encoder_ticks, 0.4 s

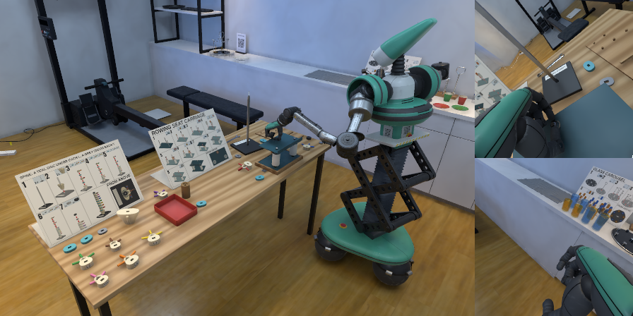R joints 114 78 -116 116 -134 63 -72, 546 -363 169, 27 22 -94, 64 -77 1, 34, tips 16 13 110, 15 80 110, 6 44 74, -10 40 66, -21 39 60. L joints -37 40 55 123 55 -68 10, 332 533 121, -1 0 -100, -94 -34 1, 4, tips 18 -33 106, 19 -61 107, 7 -43 74, -10 -40 66, -21 -39 59. Torso joints 212. Base. Camera -1009 1512 940, 76 -43 -49, -49 -87 1
3343,2940,728,3363,522,2765,1234,34,16,13,110,15,80,110,6,44,74,-10,40,66,-21,39,60,1625,2506,2672,3445,2671,1278,2164,4,18,-33,106,19,-61,107,7,-43,74,-10,-40,66,-21,-39,59,212,0,0,2048

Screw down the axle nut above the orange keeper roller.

3343,2939,728,3363,522,2765,1235,34,16,13,110,15,80,110,6,44,75,-10,40,65,-21,39,59,1618,2553,2696,3348,2902,1285,1826,0,18,-43,102,20,-51,102,7,-43,71,-10,-40,63,-21,-39,57,212,0,0,2048
